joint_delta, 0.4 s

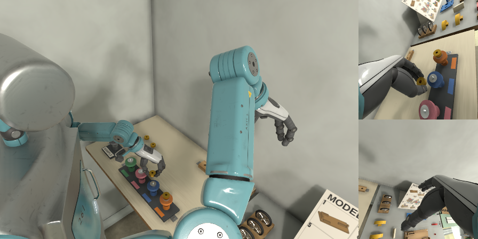R joints 102 6 -55 75 51 -108 53, 552 -30 1295, 0 0 -100, 100 0 0, 96, tips 15 -12 123, 21 106 124, 4 106 125. L joints -19 40 -1 139 26 -70 19, 329 274 904, 0 0 -100, -98 21 0, 20, tips 15 -28 124, 24 -62 125, 6 -62 125. Torso joints 371. Base. Camera 261 -415 1670, 19 79 -59, 98 -22 3

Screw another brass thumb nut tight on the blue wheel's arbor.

L521491445504487501481485t501490498i499505499m500505498 B500500500
